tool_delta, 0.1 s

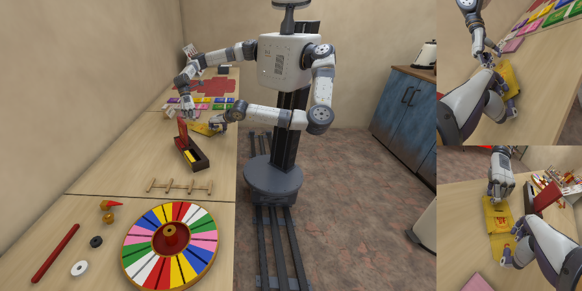R -153 494 1038, 9 100 1, 22 -1 -97, 21, tips 17 21 106, 17 72 108, 6 43 74, -10 40 66, -21 39 60. L -26 522 944, -19 97 15, 75 24 -61, 11, tips 18 -28 106, 18 -64 106, 7 -44 75, -9 -40 66, -21 -39 59. Base. Camera 525, -2 54 84, 100 4 0

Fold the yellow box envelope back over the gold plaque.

R490483510500496462501i500501501m500500500r500500500l500500499 L500500506499500500505t500500500i498491506m500500500r500500500l500500500 B500500500
